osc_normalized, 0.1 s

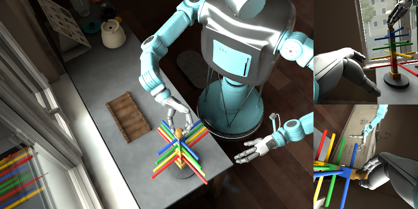R 658 46 1080, 62 36 -70, -50 87 0, 22, tips 11 27 124, 24 64 125, 6 65 124. L 526 268 895, 40 -64 -65, -87 -4 -50, 96, tips 15 12 123, 21 -106 124, 4 -106 125. Base. Camera 1021 340 2094, -35 -37 -86, -58 80 -11

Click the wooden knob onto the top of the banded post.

[-0.002, 0.001, 0.003, 0.000, 0.000, 0.000, 0.84, 0.000, 0.000, 0.000, 0.000, 0.000, 0.000, 0.000, 0.000, 0.000, 0.000, 0.000, 0.000, 0.000, 0.000, 0.000, -1.00, 0.000, 0.000, 0.000, 0.000, 0.000, 0.000, 0.000, 0.000, 0.000, 0.000, 0.000, 0.000]
